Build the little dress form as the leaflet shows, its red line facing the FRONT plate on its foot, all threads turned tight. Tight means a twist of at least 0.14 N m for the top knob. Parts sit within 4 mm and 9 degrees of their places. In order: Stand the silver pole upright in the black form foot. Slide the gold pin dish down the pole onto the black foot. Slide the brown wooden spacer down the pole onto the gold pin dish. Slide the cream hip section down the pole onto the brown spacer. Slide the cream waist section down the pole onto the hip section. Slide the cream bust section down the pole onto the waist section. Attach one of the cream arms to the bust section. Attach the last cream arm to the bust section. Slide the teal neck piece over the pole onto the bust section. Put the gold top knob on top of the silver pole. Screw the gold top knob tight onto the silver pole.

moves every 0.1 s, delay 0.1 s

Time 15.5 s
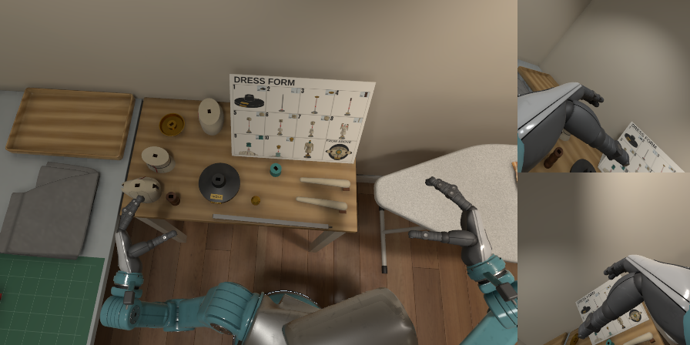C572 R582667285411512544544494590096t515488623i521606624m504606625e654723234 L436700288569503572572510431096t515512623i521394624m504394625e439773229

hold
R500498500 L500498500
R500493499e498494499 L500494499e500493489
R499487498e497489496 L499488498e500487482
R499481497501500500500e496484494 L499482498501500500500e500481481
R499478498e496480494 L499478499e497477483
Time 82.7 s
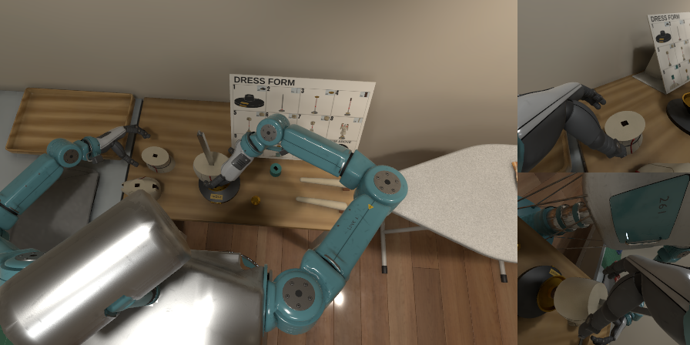C572 R472723328447579531450500413096t515488623i524605625m506606625e565678296 L403751353556582487477500403084t515503625i523404625m506404625e334700274

R520477488498506498500 Lm500499500
R518480489496512495500
R516485493494519492500
R515490495492524491500
R516494496490526491500
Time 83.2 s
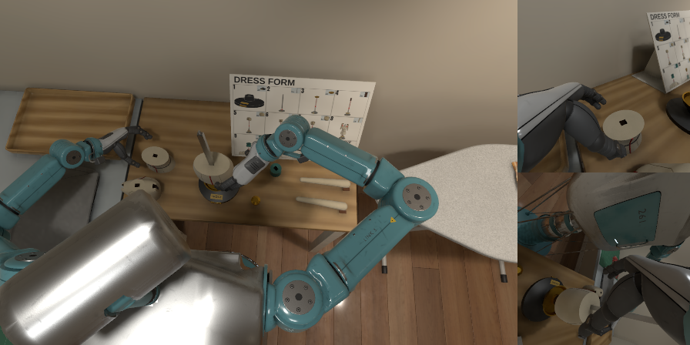C572 R483712322458584535436500423096t515488623i524606624m506606625e575670287 L404751353556582487477500403085t515503624i524404625m506404625e334700274

R518495497489527491500
R519496498488527493500e510486486
R521498499487527494500e510488485
R522499500487527495500e509491485
R523500500487527496500
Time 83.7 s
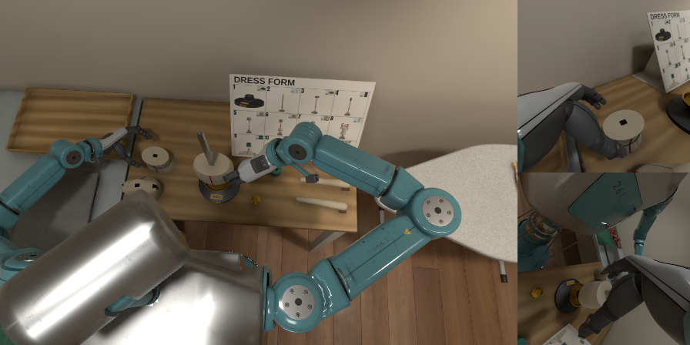C572 R494710320487595530408500461096t515488623i524606624m506606625e581663280 L404751353556582487477500403085t515503624i524404625m506404625e334700275

R525501501486527497500
R526502501486527499500
R527503502486526500500
R528504502486526501500
R529504502487527503500
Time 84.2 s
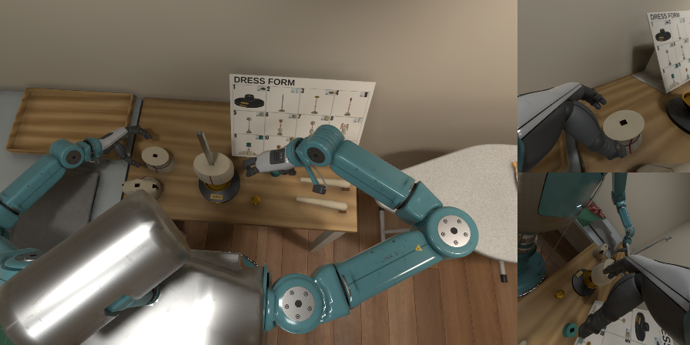C572 R507711320500600508400500509096t515488623i524606624m506606625e585662270 L404751353556582487477500403085t515503624i524404625m506404625e334700275

R530505501487527504500
R530505502487527505500
R530505502488526506500
R531506502489526507500
R532506501490527508500
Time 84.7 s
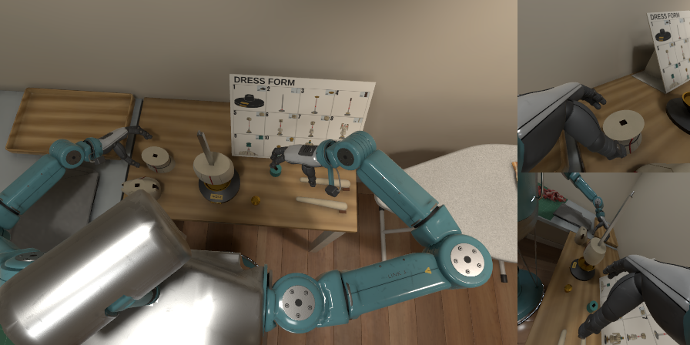C572 R523713320490599486416500555096t515488623i524606624m506606625e589663257 L404751353556582487477500403085t515503624i524404625m506404625e334700274

R532506501491527510500
R531507501492526510500
R532507501493526511500
R532507500494526512500
R530507499495525512500
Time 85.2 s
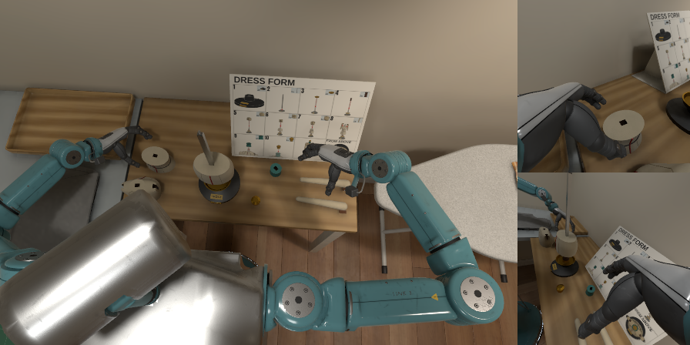C572 R538716320465591481452500588096t515488623i524606624m506606625e591664242 L404751353556582487477500403085t515503624i524404625m506404625e334700274

R527506499496523511500
R521505499497518508500
R515504499499513506500
R508502500500507503500
hold
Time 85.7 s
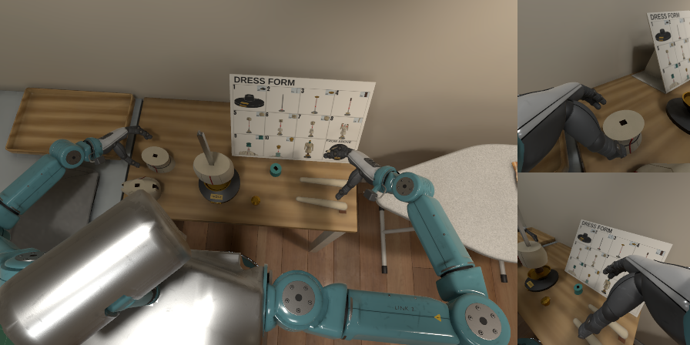C572 R550719320444582492487500599096t515488623i524606624m506606625e590663231 L404751353556582487477500403085t515503624i524404625m506404625e334700274

hold
hold
hold
hold
hold
R500500500
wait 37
L500501500t500497501
L504507499t500496501i499500500m500501500
L509513498t500490501i499503500m500504500
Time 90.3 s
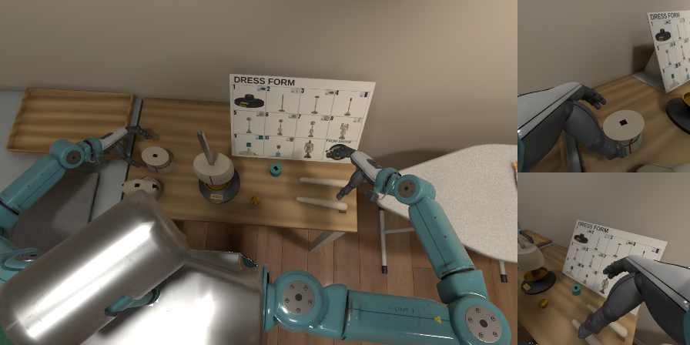C572 R551719320443582494489500599096t515488623i524606624m506606625e590663231 L404751353556582487477500403084t515503624i524404625m506404625e334700274

L511516497t500499500i499500500m500501500
L511516497t500492501i500504501m500504500
L510515498t500503500i500502500m500501500
L509514498t500500499m500503500
L508513498t500496499i500506499m500507500
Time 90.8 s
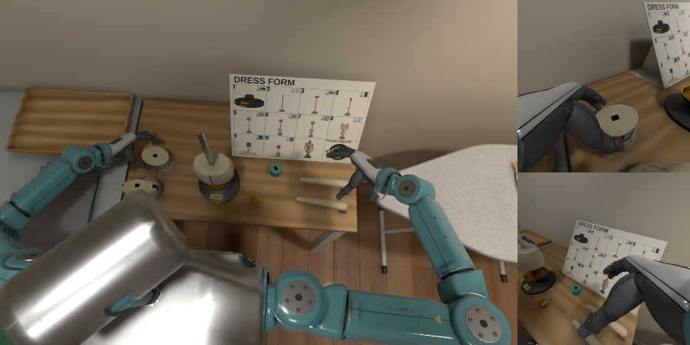C572 R551719320443582494489500599096t515488623i524606624m506606625e590663231 L409759352556582487477500403073t515495625i523407626m506407625e338705275

L508511498t500491500i500510500m500512500
L505507499t500489500i500511500m500512500
Lt500498500i500501500m500501500
Lt500492499i500502500m500501499
Lt500484499i500505500m500505499
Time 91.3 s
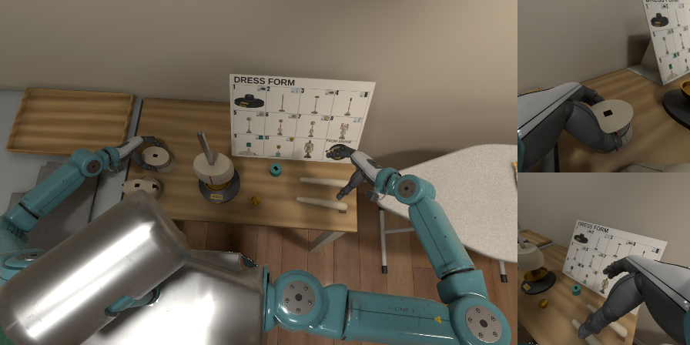C572 R551719320443582494489500599096t515488623i524606624m506606625e590663231 L412763351556582487477500403060t516490625i523415626m506416626e340708275

Lt501480497i499509499m500509498
Lt501482498
Lt501480497i499512499m500513498
Lt501480497i500513499
hold
Lt501479497i499512499
hold
